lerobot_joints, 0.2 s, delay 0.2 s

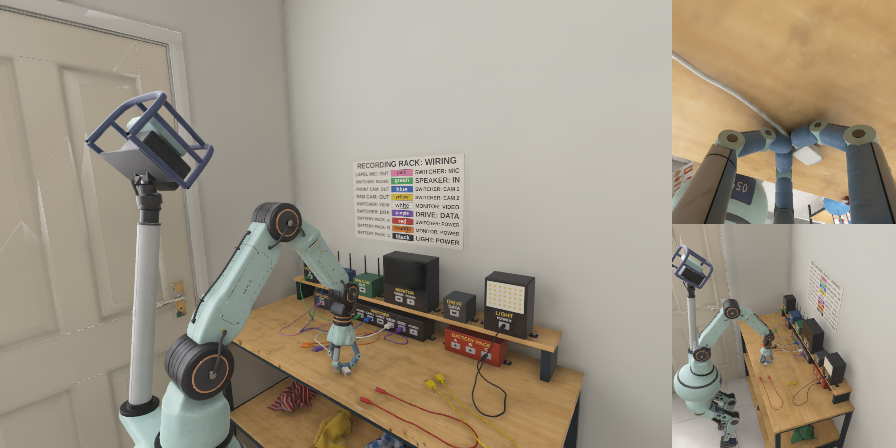R joints 3 24 111 -1 44 93, 396 -25 1, -15 -2 -99, -9 -100 3, 4, tips 0 0 131, 14 9 131, -10 6 130. Torso joints 233. Base. Camera -327 -722 628, 72 68 -15, 68 -73 -5
{"j1.pos": 2.7, "j2.pos": 23.6, "j3.pos": 111.2, "j4.pos": -1.2, "j5.pos": 44.2, "j6.pos": 93.5, "grip.pos": 3, "thumb_x.pos": 0.0, "thumb_y.pos": 0.4, "thumb_z.pos": 130.7, "index_x.pos": 14.3, "index_y.pos": 9.0, "index_z.pos": 130.6, "middle_x.pos": -10.5, "middle_y.pos": 6.0, "middle_z.pos": 130.0, "t1.pos": 232.6, "forward.pos": 0.0, "left.pos": 0.0, "turn_left.pos": 0.0}

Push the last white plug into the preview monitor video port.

{"j1.pos": 2.7, "j2.pos": 19.9, "j3.pos": 111.2, "j4.pos": -1.6, "j5.pos": 47.3, "j6.pos": 92.1, "grip.pos": 1, "thumb_x.pos": 0.0, "thumb_y.pos": 2.6, "thumb_z.pos": 130.1, "index_x.pos": 11.3, "index_y.pos": 7.0, "index_z.pos": 130.0, "middle_x.pos": -8.5, "middle_y.pos": 5.2, "middle_z.pos": 130.2, "t1.pos": 232.6, "forward.pos": 0.0, "left.pos": 0.0, "turn_left.pos": 0.0}
